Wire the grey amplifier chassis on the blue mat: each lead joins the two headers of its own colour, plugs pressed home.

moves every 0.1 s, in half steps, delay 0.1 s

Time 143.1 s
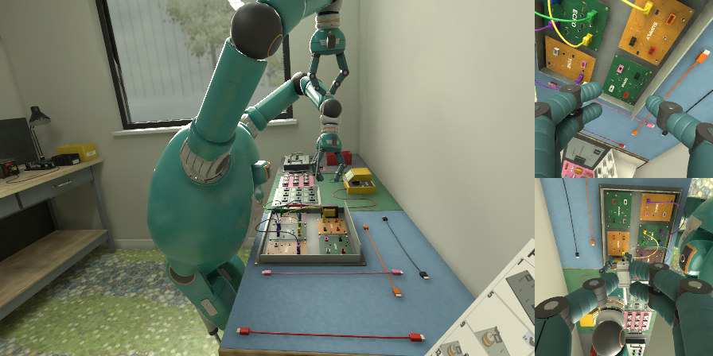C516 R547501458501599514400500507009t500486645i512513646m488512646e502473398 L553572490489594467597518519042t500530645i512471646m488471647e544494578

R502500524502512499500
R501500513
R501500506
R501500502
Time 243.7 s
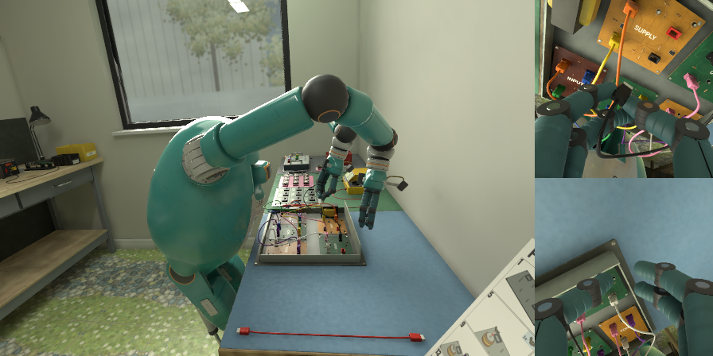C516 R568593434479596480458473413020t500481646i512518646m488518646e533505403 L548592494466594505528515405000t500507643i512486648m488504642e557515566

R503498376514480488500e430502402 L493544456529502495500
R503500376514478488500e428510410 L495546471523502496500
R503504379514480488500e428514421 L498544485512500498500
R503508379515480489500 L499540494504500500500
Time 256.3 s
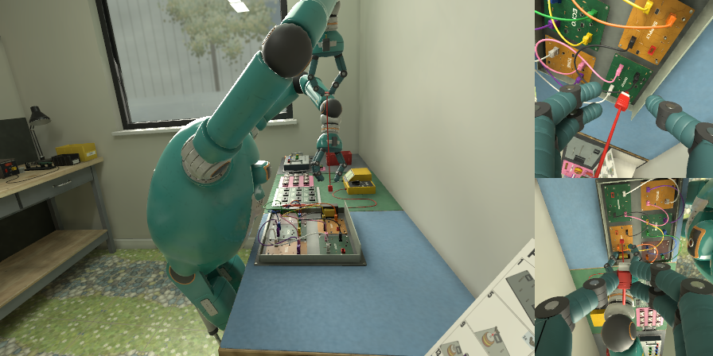C516 R548502464502599513401500517010t500487645i512514646m488513646e515482401 L553572490489594467596518519042t500530646i512471647m488471647e543492577

hold
hold
hold
hold
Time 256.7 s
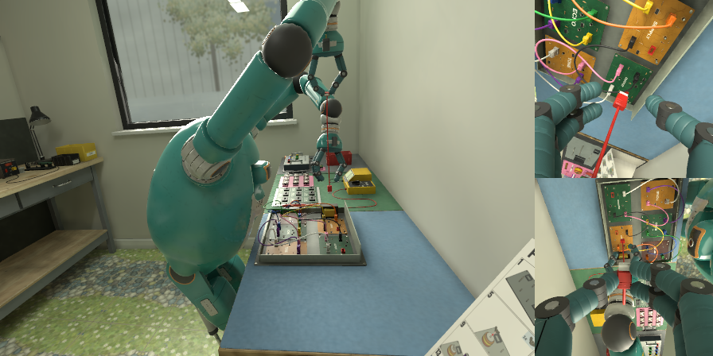C516 R548502464502599513401500517010t500487645i512514646m488513646e515482401 L553572490489594467596518519042t500530646i512471647m488471647e543492577

hold
hold
L493498488497498499500t500497500i500503500m500503500
L486498476495496498500t500494500i500505500m500505500
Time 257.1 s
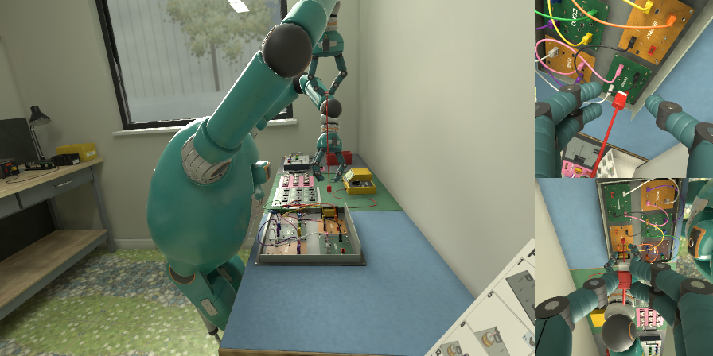C516 R548502464502599513401500517010t500487645i512514646m488513646e515482401 L553572490489594467596518519042t500530646i512471647m488471647e543492577

L493502467495494498500i500505500m500505500
L502508467495496498500t500494500i500505500m500505500e505492472
L505516476496498498500t500495500i500505500m500505500e507498475
L505520488t500499500i500502500m500502500
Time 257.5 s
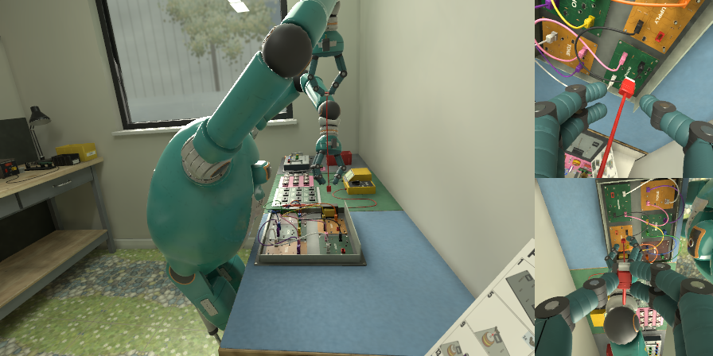C516 R548502464502599513401500517010t500487645i512514646m488513646e515482401 L552573483491592463596518521030t500523646i512476647m488477647e544491573

L502518496t500496498i500503499m500503499
L500514500t500499500i500503500m500503500
Ri500495499 L500508500t500495499i500504499m500503499
Lt500492498i500506499m500506499
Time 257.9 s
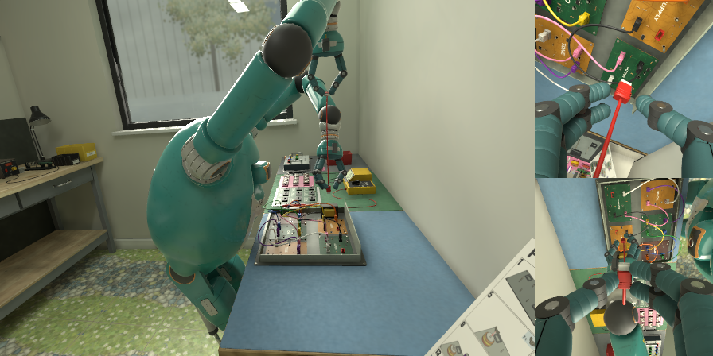C516 R548502464502599513401500517010t500487645i512514646m488513646e515482401 L552577482491592463596518522023t500520645i512480646m488480646e545492571

Lt500501500i500499500m500499500
Lt500498501i500502501m500502501
Lt500499502i500503501m500503501
Lt500497501
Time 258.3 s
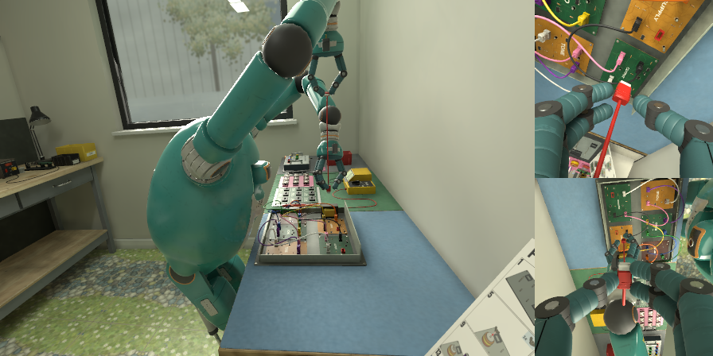C516 R548502464502599513401500517010t500487645i512514646m488513646e515482401 L552577482491592463596518522018t500517645i512482647m488482646e545492571

Lt500495500i500505500m500505500
Lt500494500i500505500m500505500
Li500506500m500505500
Lt500500499i500501500m500505500
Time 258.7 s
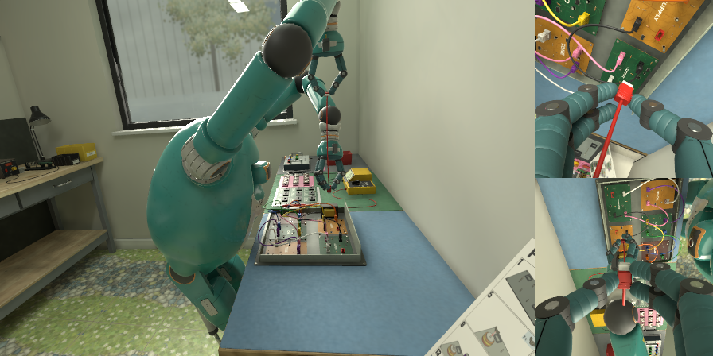C516 R548502464502599513401500517010t500487645i512514646m488513646e515482401 L552577482491592463596518522009t500513646i512486647m488488647e545492571

Lt500501499i500501499m500505500
Lm500505500
Lt500497499i500504498m500501499
Lt500492498i500507498m500503498
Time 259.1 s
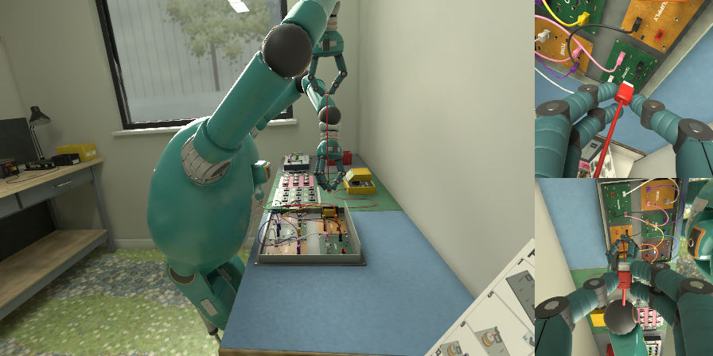C516 R548502464502599513401500517010t500487645i512514646m488513646e515482401 L552577482491592463596518522007t500514646i512486647m488493647e545492571

Lt500488496i500510497m500505497
Lt500488495i500512496m500507497
Li500513495
Li500515495
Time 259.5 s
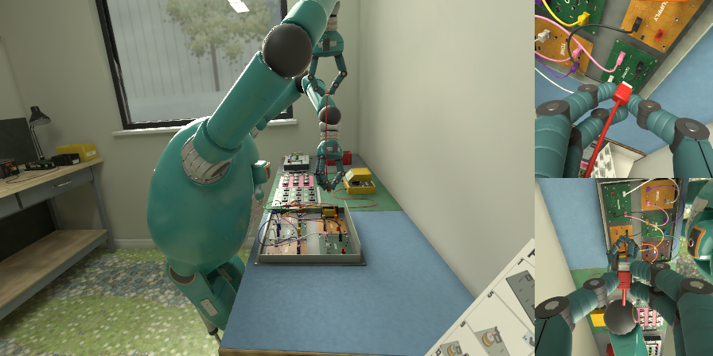C516 R548502464502599513401500517010t500487645i512514646m488513646e515482401 L552577482491592463596518522001t500510645i512486648m488498644e545492571

Lt500490495i500514495
hold
hold
R498518485508500498500 L501488511501500502500
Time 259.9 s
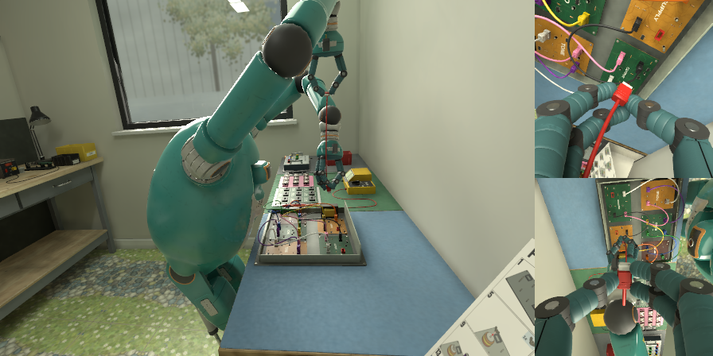C516 R548502464502599513401500517010t500487645i512514646m488513646e515482401 L552577482491592463596518522000t500509644i512486648m488499644e545492571

R498538469517500497500 L501472522
R498556455525500495500 L502460529501498502500
R497570451534498495500t500508497i500494498 L504454535502498503500
R497588451543496494500 L506444538503500505500
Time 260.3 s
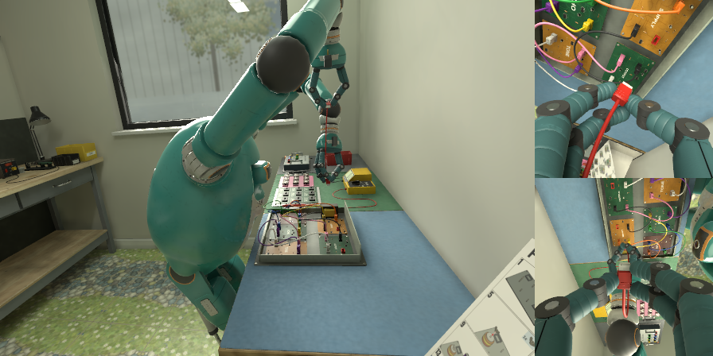C516 R548511458505596527401501517010t500487645i512514646m488513646e512489388 L553570487491593463596519523000t500509644i512486648m488499644e543491576

R497602458551496492500t500509496i500493497m500493497 L507434540503500505500
R500608475555498492500t500510496i500492497m500492497e403584406 L507422537505500504500
R502608495559496494500e408570431 L507412533506498506500
R506606515561496493500i500492497e429562453 L505408525504498507500
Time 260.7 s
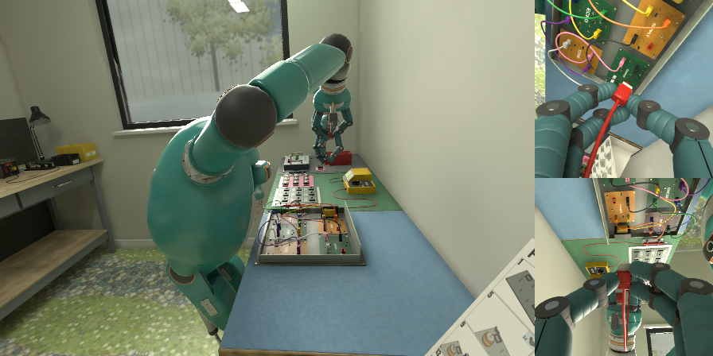C516 R547533451509578562401500515009t500487645i512513646m488513646e495507365 L554555496488593466595521524000t500509644i512486648m488499644e537489585

R511604531561496493500e460556470 L506406515504498507500
R511600544561498493500 L505406502504500507500
R514594554560498491500 L503408489504500507500e491468468
R514590561555500492500 L501418481505498504500
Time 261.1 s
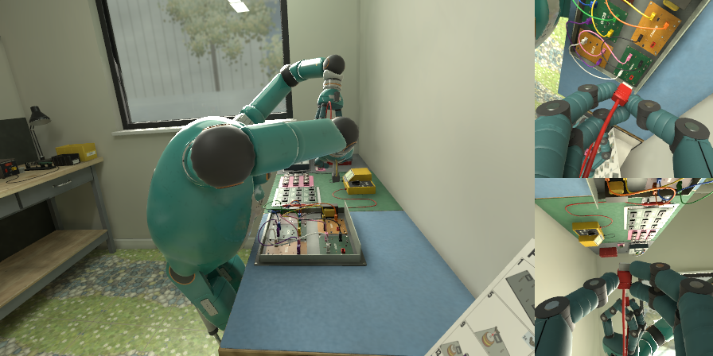C516 R548555460510543590401500512009t500487645i512513646m488513646e486521358 L555534498483593468593526525000t500509644i512486648m488499644e533485585

R515584563552500494500 L501428477505498504500
R512572562541500495500 L501440477
R510558554532500496500t500509496i500493497m500493497 L501450477502500503500
R506542543523500496500t500507497i500494498m500495498 L499460482
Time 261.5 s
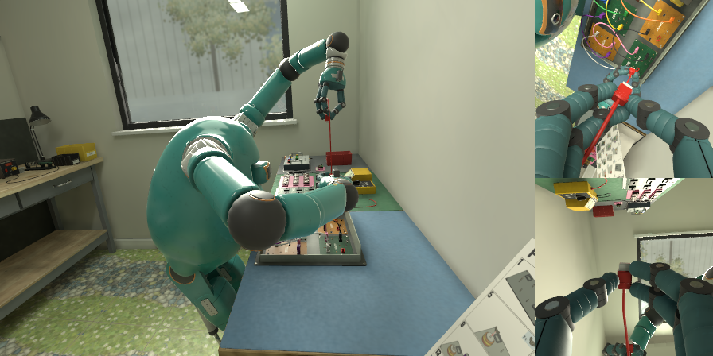C516 R551571474511510599401500511009t500487645i512513646m488513646e496548360 L555519493481593470592528527000t500509644i512486648m488499644e532479577

R504534532515500498500t500505498i500496499m500496499 L501470486
R504518519t500502500i500499500m500499500 L500482491
Rt500499500i500501500m500501500
R500500500500500500500t500498500i500502500m500502500
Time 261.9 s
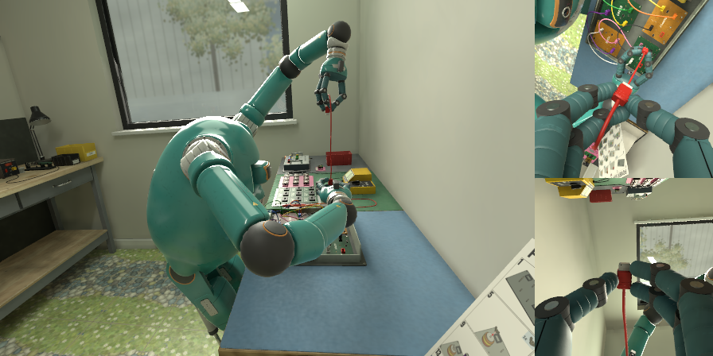C516 R552577479511500599401500511011t500486646i512514646m488513646e499564365 L555513491480593470592528527000t500509644i512486648m488499644e532477572

Rt500497500i500503500m500503500
Rt500496500i500504500m500504500
Rt500489500i500511500m500510500
Ri500509500m500510500
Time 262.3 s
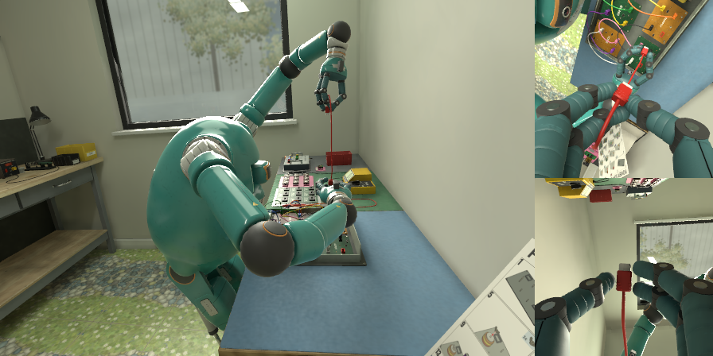C516 R552577479511500599401500511018t500482646i512517646m488517646e499564365 L555514491480593470592528527000t500509644i512486648m488499644e532477572

hold
hold
hold
hold
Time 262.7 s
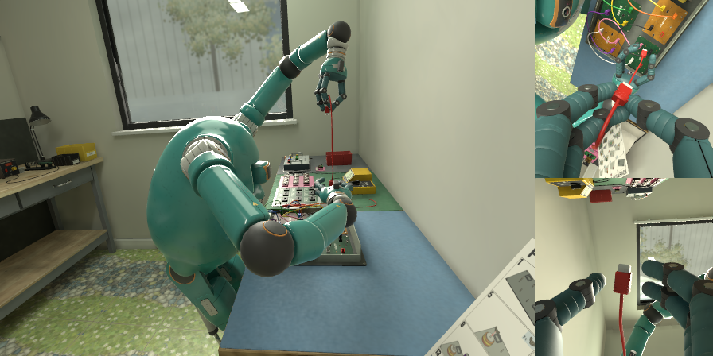C516 R552577479511500599401500511035t500473646i512525646m488526646e499564365 L555514491480593470592528527000t500509644i512486648m488499644e532477572

hold
R499500498
R500500496498500501500
R500498496492500502500
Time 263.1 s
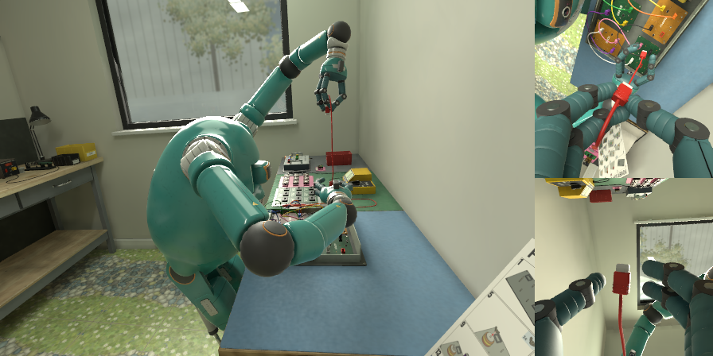C516 R552577479511500599401500511035t500473646i512526646m488526646e499563364 L555514491480593470592528527000t500509644i512486648m488499644e532477572

R501494497484498504500
R500490496475498509500
R499488494468498513500
R500486491462498515500e521392500
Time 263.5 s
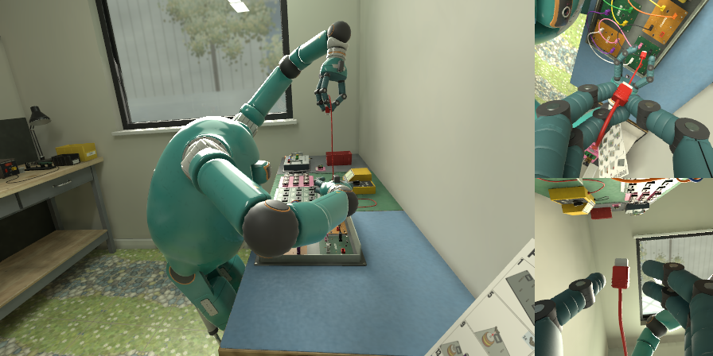C516 R552576478509514599401496510035t500473646i512526646m488526646e501554363 L555514491480593470592528527000t500509644i512486648m488499644e532477572

R499484489455498518500e521392509
R500484488450498521500e520396514
R502484487447498523500e526404526
R503484489447500523500e531414535
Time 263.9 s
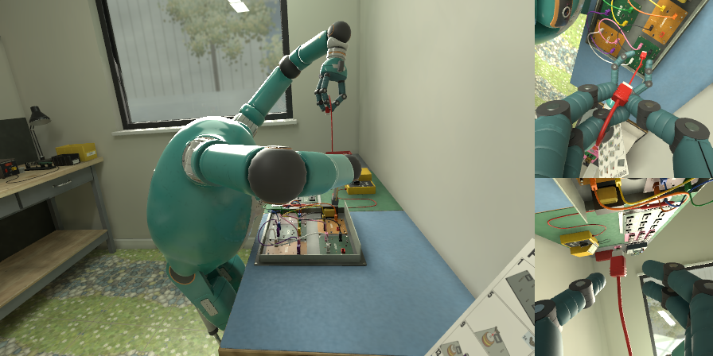C516 R552573475504547588402486511035t500473646i512526646m488526646e505531364 L555513491480593470592528527000t500509644i512486648m488499644e532477572

R501488490451500523500e535428542
R504486491458500519500 L500498500
R502486492463500516500
R501488493471500514500
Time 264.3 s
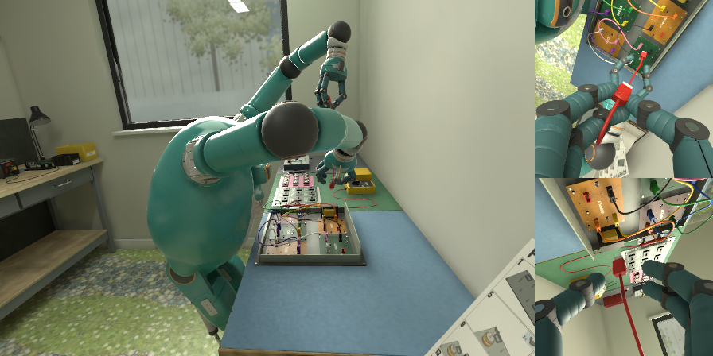C516 R552571472494574567405476518035t500473646i512526646m488526646e512515372 L555514491480593470592528527000t500509644i512486648m488499644e532477572

R501492493478500510500
R500496496
R500498500497500502500
hold
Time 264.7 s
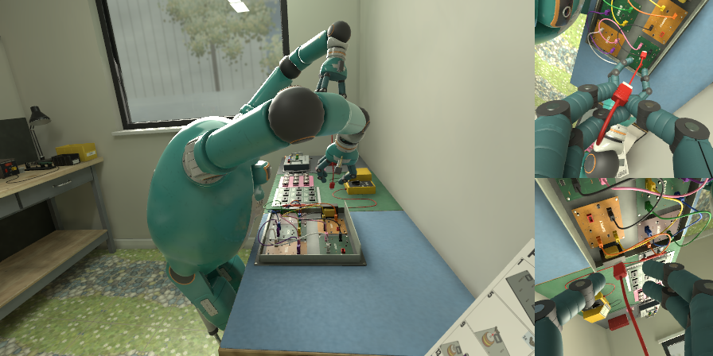C516 R552570470489582557406473522035t500473646i512526646m488526646e515510377 L555513491480593470592528527000t500509644i512486648m488499644e532477572

hold
R505500513502496503500t500505500i500496500m500496500
R511502524504492507500t500506500i500495500m500495500
R512508530504492507500
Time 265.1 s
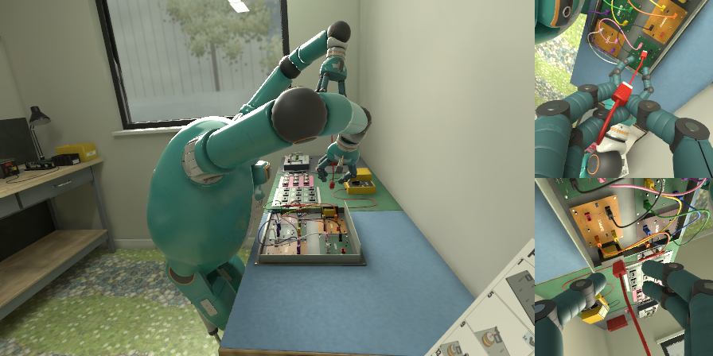C516 R553569472486581557407470520032t500475646i512524646m488524646e517510378 L555513491480593470592528527000t500509644i512486648m488499644e532477572

R511514528503494505500t500501500i500499500m500499500
R505518520502496503500t500504498i500497499m500497499
R500518512t500501500i500498500m500497500
R498516505t500504499i500497500
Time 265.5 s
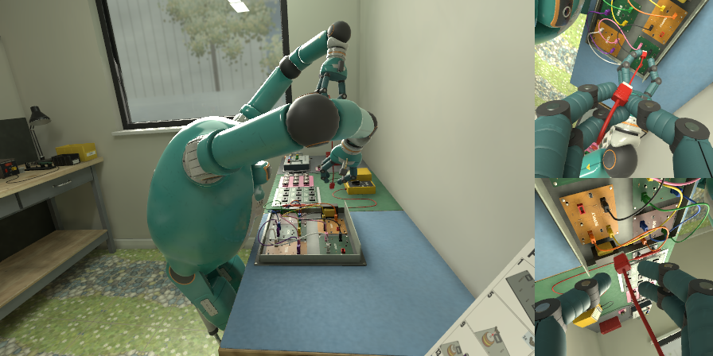C516 R555573477481579558407467515024t500480645i512520646m488521646e523513383 L555514491480593470592528527000t500509644i512486648m488499644e532477572

R499512503t500507498i500495499m500495499
Rt500499500i500501500m500501500
R500502500i500501500m500501500
Rt500501502i500498501m500498501
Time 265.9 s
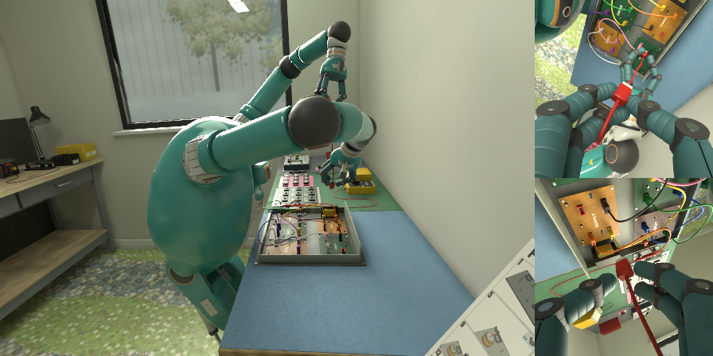C516 R555575478481579558407467515018t500483644i512518646m488518646e524514384 L555513491480593470592528527000t500509644i512486648m488499644e532477572

Rt500503501
Ri500496500m500496500
Rt500505500i500495500m500495500
Rt500505500i500495500m500495500
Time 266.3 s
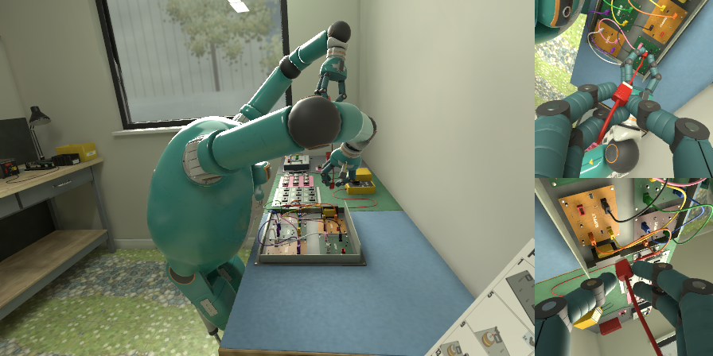C516 R555575478481579558407467515014t500485646i512516647m488516647e524514384 L555513491480593470592528527000t500509644i512486648m488499644e532477572

Rt500505500i500495500m500495500
Rt500500499i500500499m500495500
Rt500500499i500500499m500495500
Rm500495500
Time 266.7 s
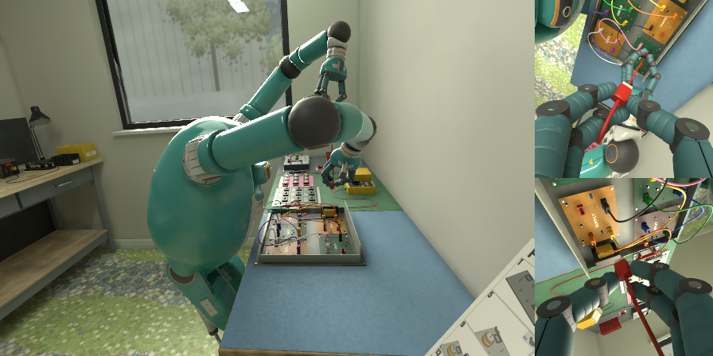C516 R555575478481579558407467515008t500487646i512514647m488510647e524514384 L555513491480593470592528527000t500509644i512486648m488499644e532477572

Rm500495500
Rt500504499i500496499m500498499
Rt500509497i500493498m500496497
Rt500512495i500490496m500494496
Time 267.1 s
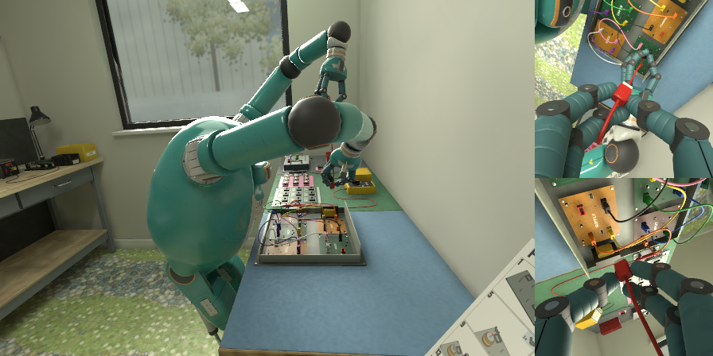C516 R555575478481579558407467515005t500488645i512514647m488505646e524514384 L555513491480593470592528527000t500509644i512486648m488499644e532477572

hold
Rt500509496i500489496
Ri500488496
hold
Rt500508497
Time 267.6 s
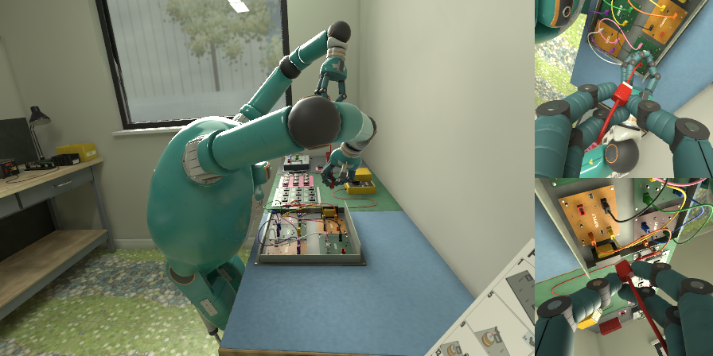C516 R555575478481579558407467515000t500490644i512515647m488501643e524514384 L555513491480593470592528527000t500509644i512486648m488499644e532477572

hold
R501502497498498501500t500511495i500485494m500496498 L501504502t500487494i500516494m500504498
R500508484497488502500t500521488i500477489m500488494 L502524508499510498500t500477487i500524489m500511494
R499514470494476501500t500528482i500471485m500483490 L504548516497522495500t500471481i500530485m500517490e508514518
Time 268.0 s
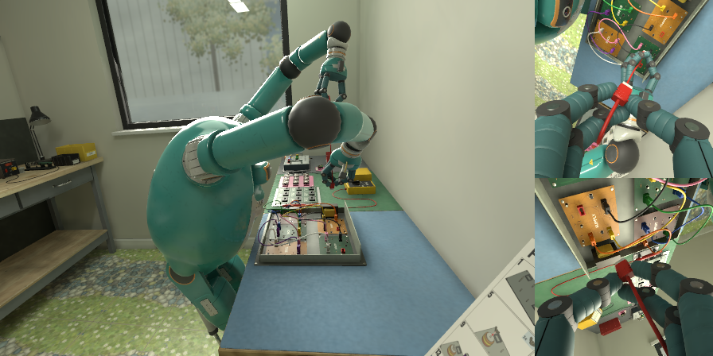C516 R555575478481580557407467515000t500491644i512514647m488501643e524514384 L555514491480593470592528527000t500509644i512486648m488499643e532477572

R503518461491464500500t500529481i500472486 L508568523497534490500t500471481i500531484
R504520459488456500500 L509582525496546489500
R501524458487448501500t500527482 L509594525492556486500
R503526457486442499500m500487492 L507598521489564485500
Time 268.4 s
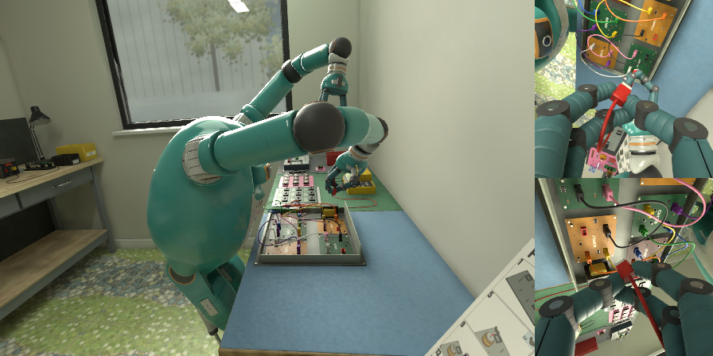C516 R554579469467583546406466494000t500493643i512515647m488497641e527517386 L556528495479594473597523503000t500507643i512485648m488503642e536483577

R501530458484438495500e528502542 L507600517487568485500
R500534459483436494500 L508602509485570486500
R500540463482436492500 L505598502483570487500e531552503
R499548466483436491500 L504600495482570489500e532552496
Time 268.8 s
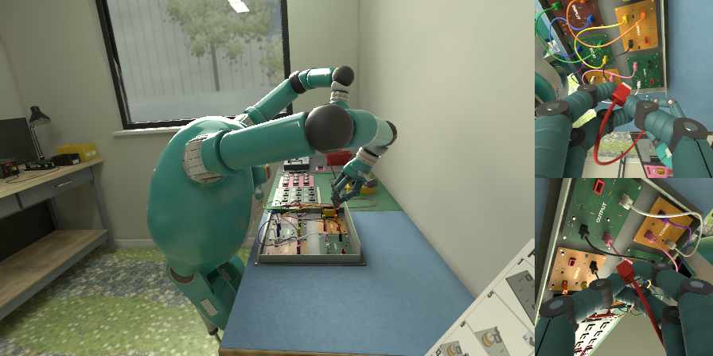C516 R554585459454587517417465456000t500493643i512515647m488497641e533519394 L558550499477594476588509453000t500507643i512485648m488503642e542494582

R499550473486442492500 L506600490480568493500
R498552480491450492500 L505600484482564496500
R498556488493462492500 L504594479485556497500
R499556494494476494500 L503582477486546499500
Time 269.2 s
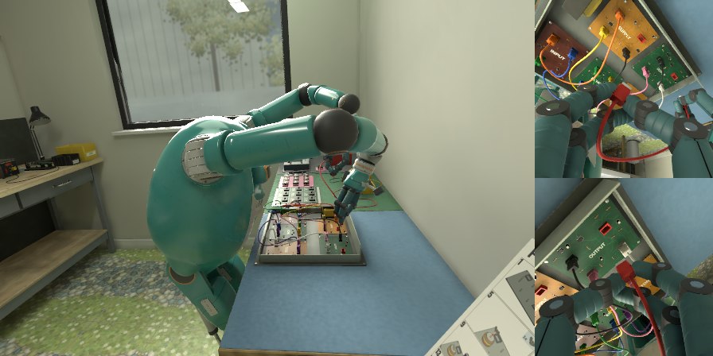C516 R554596452458590488441463428000t500493643i512515647m488497641e537522401 L559572497470593477554496416000t500507643i512485648m488503642e550508579

R499548498 L503566480488534500500
R500534500 L501550486493524499500
R500518500500500500500 L500526491496512500500
hold
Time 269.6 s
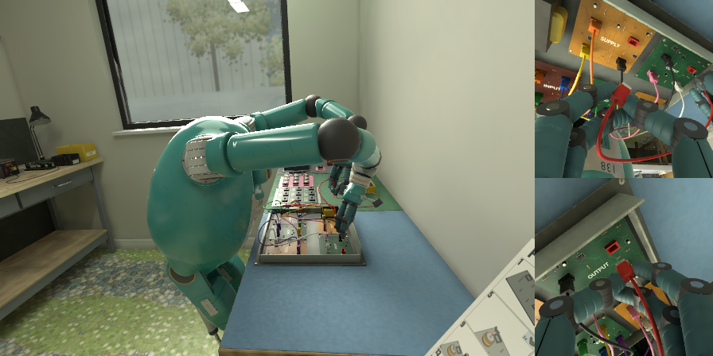C516 R554606451462591481448462423000t500493643i512515647m488497641e539527403 L559587493464591479529489405000t500507643i512485648m488503642e556519574

L500500500499500498500
hold
R500500500
hold
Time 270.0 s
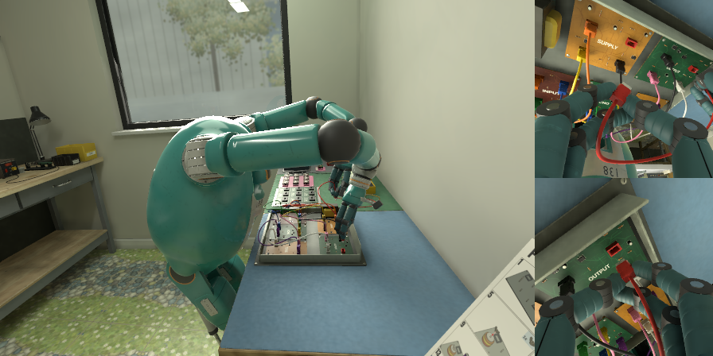C516 R554607451462591481449462423000t500493643i512515647m488497641e539527403 L559588492464591478527488404000t500507643i512485648m488503642e556520574

R500502500
R500510500496500498500
R500518500492500498500
R499522498492500498500
R499522498495500498500
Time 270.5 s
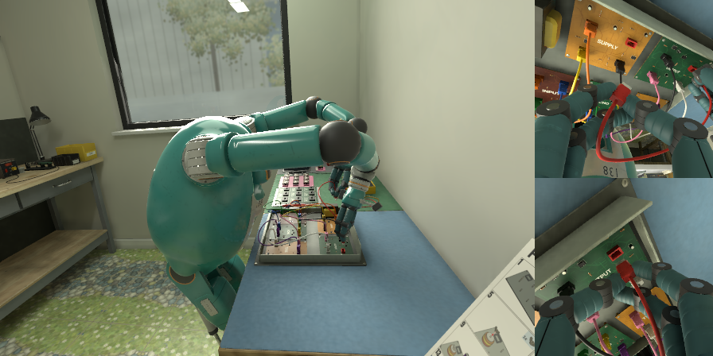C516 R554609451463590478448460424000t500493643i512515647m488497641e540528405 L559588492464591478527488404000t500507643i512485648m488503642e556520574

R500518500
R500514500
R500512500
R500510500
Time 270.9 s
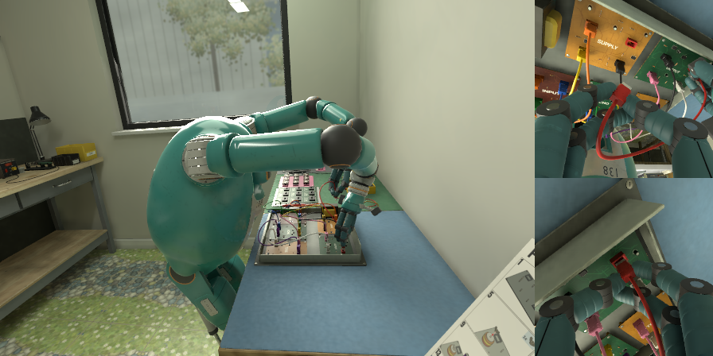C516 R554613451463590476448459425000t500493643i512515647m488497641e541530406 L559588492464591478527488404000t500507643i512485648m488503642e556520574

R500512500
R499516498
R499520498
R499524498
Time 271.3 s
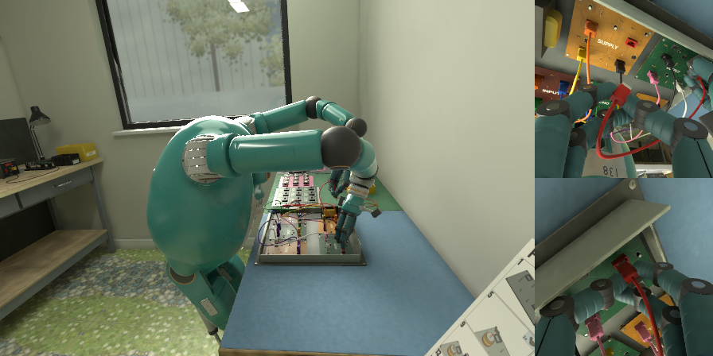C516 R554615451464590476448459425000t500495642i512517647m488497641e541531406 L559588492464591478527488404000t500507643i512485648m488503642e556520574

R499528498
R499528498
Rt500522486
hold
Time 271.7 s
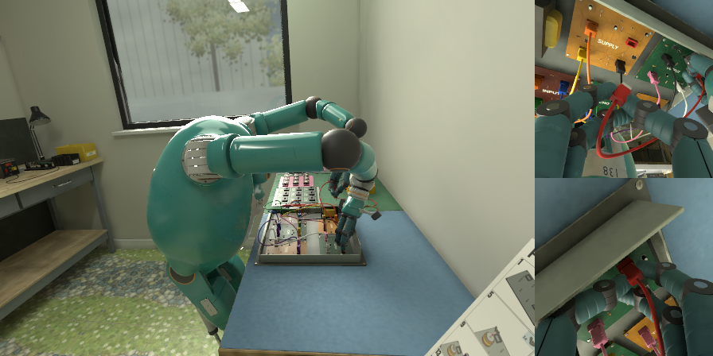C516 R554617451464590476448459425000t500499640i512519647m488497641e541533407 L559588492464591478527488405000t500507643i512485648m488503642e556520574

R497520495 L502500499
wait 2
R497514495
R497510495
R497504495
R497500495t500519488i500469486
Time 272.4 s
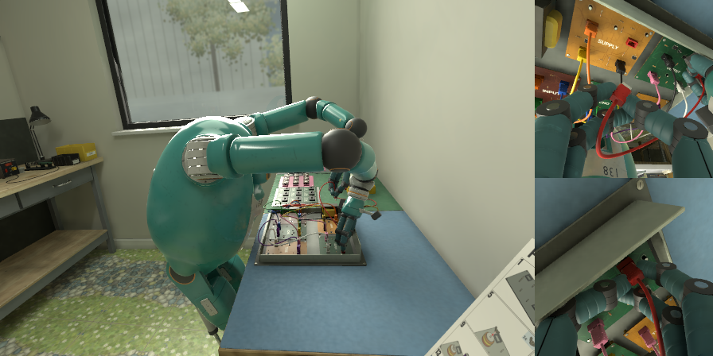C516 R554617451464590476448459425000t500499640i512519648m488497641e541533407 L559588492464591478527488405000t500507643i512485648m488503642e556520574

R498500497t500512493i500474489m500495497
R498500497t500496501i500487496m500510503
R498498497t500485504i500497498m500520505e500490500
R499494498t500483505i500499499m500520505 Le500492496
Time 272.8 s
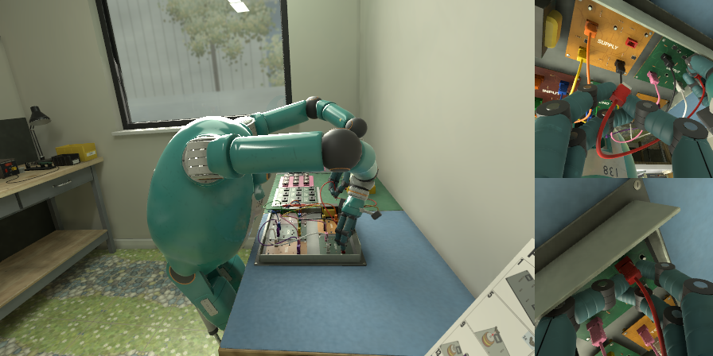C516 R554616451464590476448459425000t500496641i512518648m488499642e541532407 L559588492464591478527488404000t500507643i512485648m488503642e556520574

R500484500t500483505
R505472502500502500500t500486503i500501499m500509502
R525462495502508499500t500481501i500510499m500512501
R539450484506516494500t500474499i500518500m500519500 L501504497503500501500
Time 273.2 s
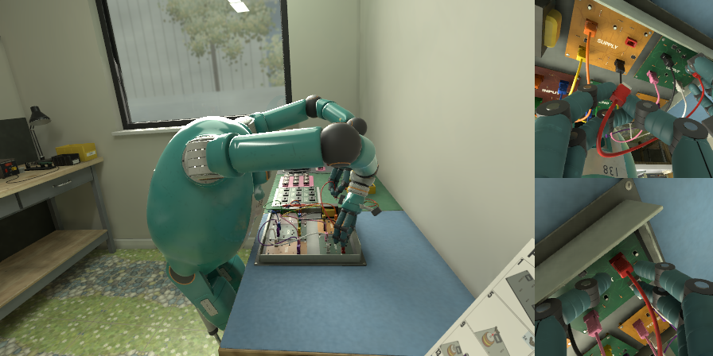C516 R555612451463590477447459425024t500477646i512518646m488518647e541529406 L559588492464591478527488404000t500507643i512485648m488503642e556519573

R529432470512532489500t500471498i500525501m500525500 L500510484512500498500
R510418457517550481500t500464495i500527500m500528499 L499518470523500496500
R486420446517560474500t500467495i500520500m500521500 L498526464532500496500
R454430443516564472500t500490499 L497534467538500494500
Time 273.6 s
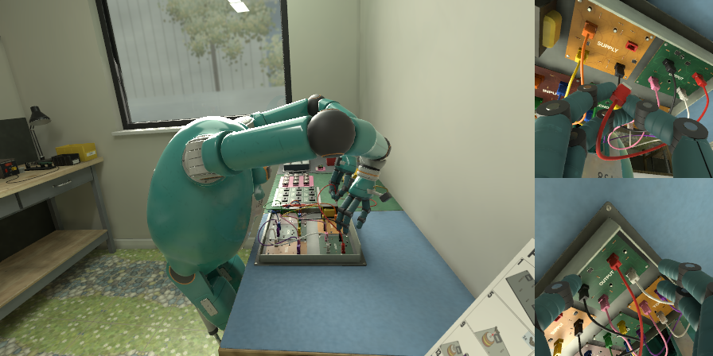C516 R559596444470595496425473440084t500444644i512545647m488545647e534521394 L559591488466593489527499404000t500507643i512485648m488503642e557518566

R439442445513562474500t500506503 L496540477540502493500
R435450447509556476500t500511504 L497544483543502494500
R440460451505544481500t500508502 L500546488538500494500
R448466456503530485500 L500544491529500495500
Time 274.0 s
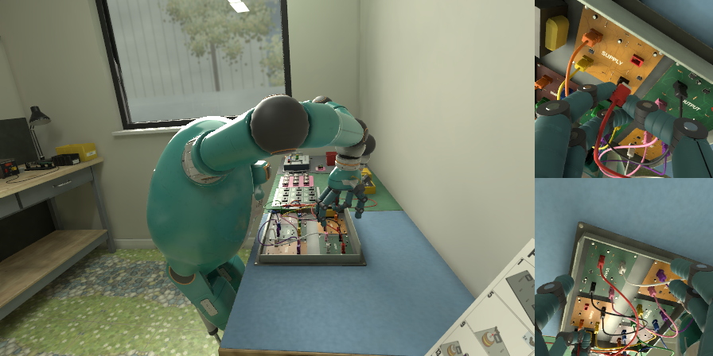C516 R546584433492599513403495477092t500443645i512552647m488553647e508512371 L559600484469593519527527408000t500507643i512485648m488503642e559519544

R458474466501516493500 L501538497515500498500
R470482476 L500530500504500500500
R484490488 L501518502
hold
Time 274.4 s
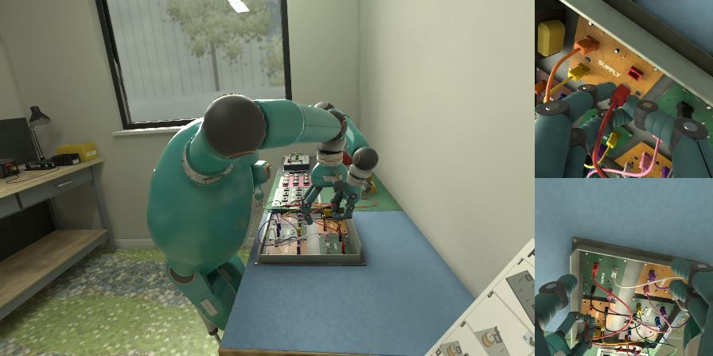C516 R538579426499599514401501488090t500446645i512552647m488553647e491511362 L559607484470591528527536411000t500507643i512485648m488503642e558524534

hold
hold
L499508498505500497500
L501516497509498495500
L501518497508498498500
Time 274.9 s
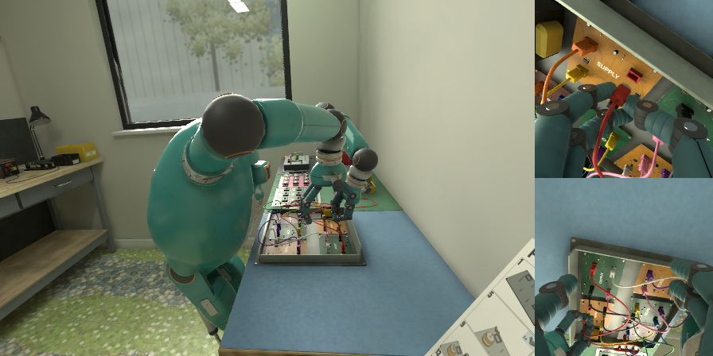C516 R538579427498599514401500487090t500446645i512552647m488553647e490510362 L559608484471591529528537411000t500507643i512485648m488503642e558525533

L501518497506498499500
L500516500
L500512500
L500510500
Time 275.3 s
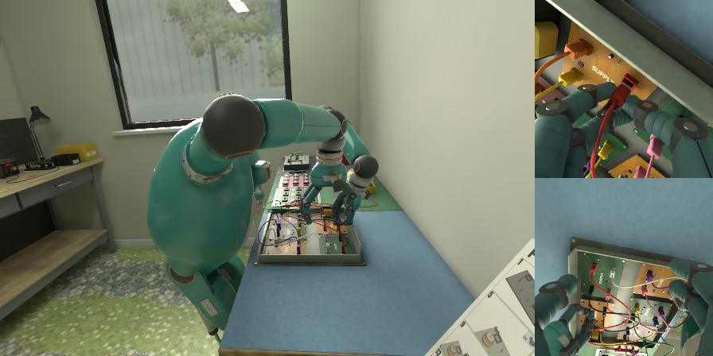C516 R538579426498599514401500487090t500446645i512552647m488553647e491511362 L559612483472590533530541414000t500507643i512485648m488503642e557527529

L500512500
L500514500
L500516500
L501518502
